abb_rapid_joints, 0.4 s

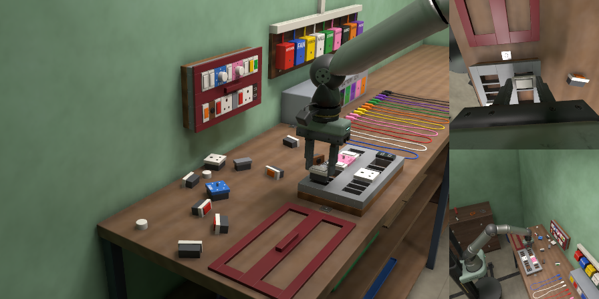R joints 17 38 21 90 -16 55 -81, 611 -25 79, 0 0 -100, 100 0 0, 45. Torso joints 434. Base. Camera 199 909 546, 55 -74 -39, -81 -59 -1
MoveAbsJ [16.9,38.5,20.8,89.5,-15.6,54.6,-81.4], vmax, fine, tool0;
g_MoveTo 44.6;
Set_torso [433.7];
Set_base [0.0,0.0,0.0];

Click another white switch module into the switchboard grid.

MoveAbsJ [15.2,39.3,19.3,89.8,-17.3,53.9,-79.2], vmax, fine, tool0;
g_MoveTo 34.7;
Set_base [0.0,-0.3,0.0];
